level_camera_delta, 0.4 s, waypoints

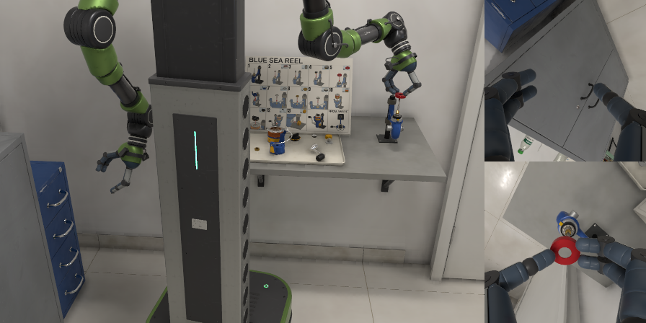R 540 588 1667, 3 100 -4, -63 5 78, 24, tips 0 -20 129, 12 20 131, -12 22 131. L -430 783 1432, -70 71 -5, 53 47 -70, 72, tips 0 45 145, 12 -44 146, -12 -44 146. Base. Camera 1567, 0 45 89, 100 0 0

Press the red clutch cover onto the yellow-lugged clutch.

R500506502500500500485t500506497i500495498m500495498 L499500500500500500501t500500500i500500500m500500500 B500500500
